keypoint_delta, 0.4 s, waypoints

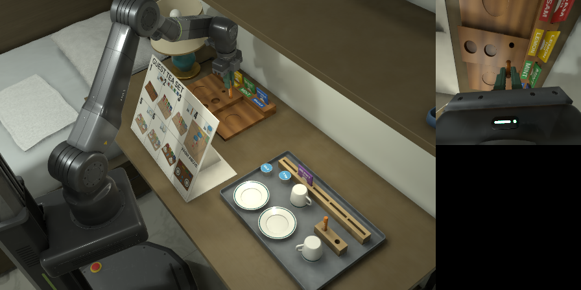R -57 1026 1281, 0 100 -1, 65 1 76, 11. Base. Camera 1126, -7 72 69, 100 10 0

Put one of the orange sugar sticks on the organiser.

R499510500509500509495500493 B500500500
